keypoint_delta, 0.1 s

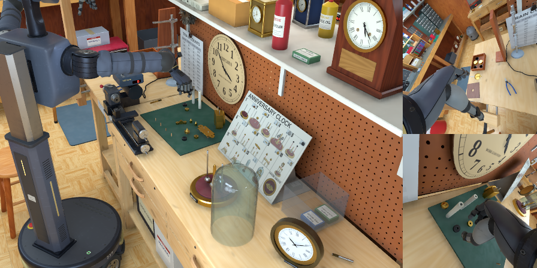R -83 1030 1993, -1 100 0, 85 0 -53, 22, tips 15 21 124, 15 73 125, 6 43 74, -10 40 66, -21 39 60. L -582 655 2196, 0 100 0, -48 0 -88, 96, tips 15 12 123, 21 -106 124, 4 -106 125, -13 -107 122, -28 -104 102. Base. Camera 1111, 0 54 84, 100 0 0

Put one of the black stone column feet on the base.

R500514503496500502504500498t500500500i500500500m500500500r500500500l500500500 L500500500 B500500500
